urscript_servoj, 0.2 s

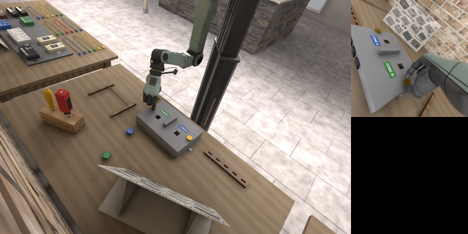R joints -46 -8 123 20 -79 -29, 300 359 81, 1 6 -100, 21 98 7, 5, tips 15 39 148, 30 73 150, 8 53 77, -13 51 68. Torso joints 731. Base. Camera 321 1163 835, -14 -69 -71, -99 2 17
servoj([-0.8077, -0.1463, 2.1394, 0.3575, -1.3734, -0.5116])
rq_move(243)
set_thumb([0.015, 0.039, 0.148])
set_index([0.030, 0.073, 0.150])
set_middle([0.008, 0.053, 0.077])
set_ring([-0.013, 0.051, 0.068])
set_torso([0.731])
set_base([0.000, 0.000, 0.0000])

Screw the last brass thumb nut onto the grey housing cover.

servoj([-0.8684, -0.1790, 2.1702, 0.2251, -1.3095, -0.3173])
rq_move(255)
set_thumb([0.030, 0.071, 0.135])
set_index([0.026, 0.045, 0.137])
set_middle([0.008, 0.054, 0.076])
set_base([0.000, 0.000, -0.0001])
